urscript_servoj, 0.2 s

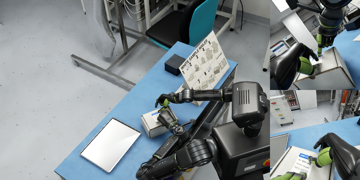R joints 71 -7 -92 52 55 -27 81, 570 239 92, -11 66 -74, 99 15 -1, 16, tips 18 25 125, 15 70 125, 7 43 75, -10 41 66, -21 39 59. L joints 17 47 -50 125 -28 -74 83, 486 233 98, 58 11 -80, -77 -23 -59, 1, tips 15 -34 124, 20 -57 125, 7 -44 65, -10 -42 58, -22 -41 52. Torso joints 455. Base. Camera -613 558 1593, 67 -11 -73, -27 -96 -11
servoj([1.2402, -0.1297, -1.6141, 0.9089, 0.9662, -0.4762, 1.4108]) # right
rq_move(211) # right
set_thumb([0.018, 0.025, 0.125]) # right
set_index([0.015, 0.070, 0.125]) # right
set_middle([0.007, 0.043, 0.075]) # right
set_ring([-0.010, 0.041, 0.066]) # right
set_little([-0.021, 0.039, 0.059]) # right
servoj([0.3045, 0.8283, -0.8648, 2.1771, -0.4834, -1.2878, 1.4421]) # left
rq_move(252) # left
set_thumb([0.015, -0.034, 0.124]) # left
set_index([0.020, -0.057, 0.125]) # left
set_middle([0.007, -0.044, 0.065]) # left
set_ring([-0.010, -0.042, 0.058]) # left
set_little([-0.022, -0.041, 0.052]) # left
set_torso([0.455])
set_base([0.000, 0.000, 0.0000])

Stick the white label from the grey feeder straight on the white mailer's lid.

servoj([1.2253, -0.1415, -1.6236, 0.8886, 0.9386, -0.4696, 1.4196]) # right
rq_move(208) # right
set_thumb([0.003, 0.024, 0.124]) # right
set_index([0.015, 0.069, 0.125]) # right
servoj([0.3058, 0.8287, -0.8641, 2.1784, -0.4808, -1.2877, 1.4411]) # left
rq_move(240) # left
set_thumb([0.016, -0.031, 0.124]) # left
set_index([0.018, -0.059, 0.125]) # left
set_middle([0.007, -0.043, 0.072]) # left
set_ring([-0.010, -0.041, 0.062]) # left
set_little([-0.021, -0.040, 0.055]) # left
set_base([0.000, 0.000, -0.0002])
